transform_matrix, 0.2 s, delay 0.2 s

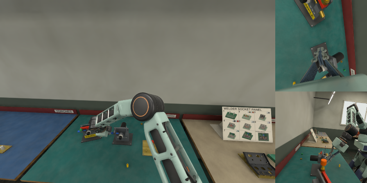R 478 481 141, 50 9 -86, 86 12 50, 0. Base. Camera 11 156 770, 88 17 -44, 20 -98 0
matrix: -0.148 0.855 0.497 0.478 0.989 0.121 0.086 0.481 0.013 0.504 -0.864 0.141; gripper: 0.000
base: 0.000 0.000 0.000

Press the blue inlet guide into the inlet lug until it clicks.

matrix: -0.126 0.858 0.497 0.481 0.992 0.116 0.052 0.452 -0.013 0.500 -0.866 0.140
